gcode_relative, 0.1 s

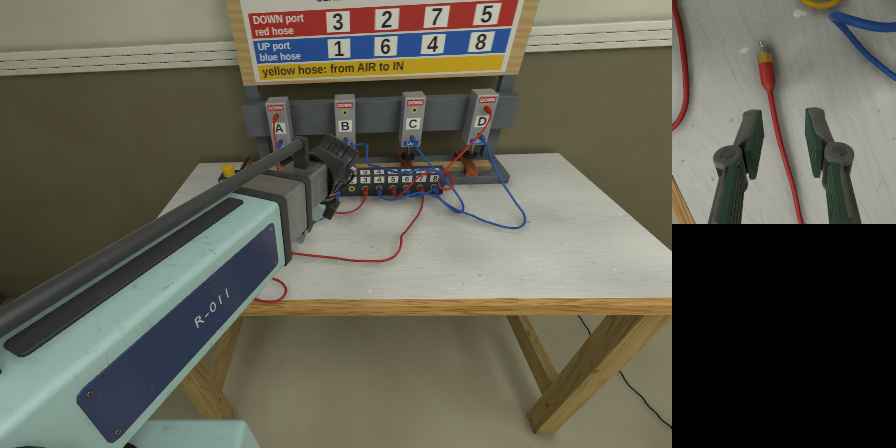R 610 -124 77, 15 38 -91, 94 -35 1, 32. Base. Camera 27 -236 563, 78 4 -62, 2 -100 -5

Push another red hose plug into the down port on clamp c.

G91 G1 X-0.3 Y5.1 Z-3.5 A0.1 B-0.1 C1.0 S31.5
